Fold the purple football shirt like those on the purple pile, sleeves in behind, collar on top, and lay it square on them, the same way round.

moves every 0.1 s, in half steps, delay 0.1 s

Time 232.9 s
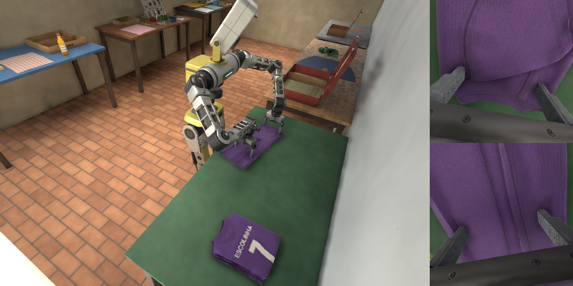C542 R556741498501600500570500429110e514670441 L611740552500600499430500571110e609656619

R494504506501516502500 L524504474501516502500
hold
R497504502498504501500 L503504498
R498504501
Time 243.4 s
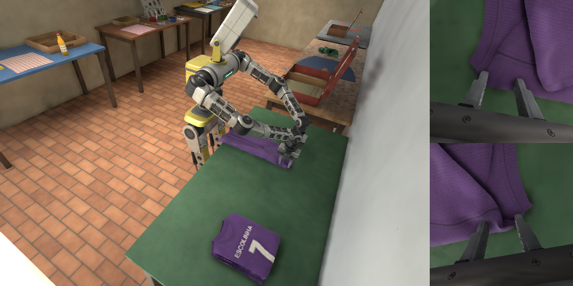C542 R613739471500600499586500449043e543666466 L632739503500600500414500551043e605663566

hold
R500504500 L499504498
L499504498
R500504500 L500506500
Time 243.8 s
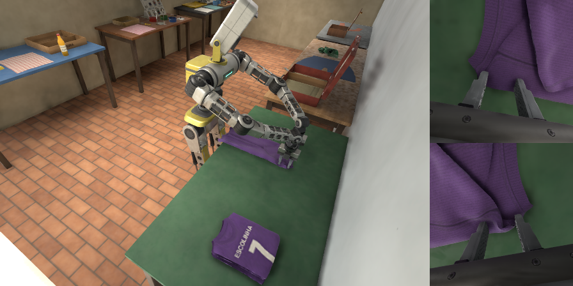C542 R613740471500600499586500449043e544666466 L632740503500600500414500551043e604663566

hold
R500504500 L500506500
R502506499
hold
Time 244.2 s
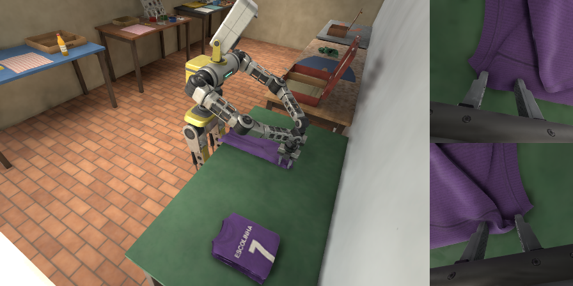C542 R613740471500600499586500449043e544666467 L632740503500600500414500551043e604663566

L500506500
hold
hold
R498506501500500500490 L498506501501500502490
R493506504502500499490 L491506505501500502490
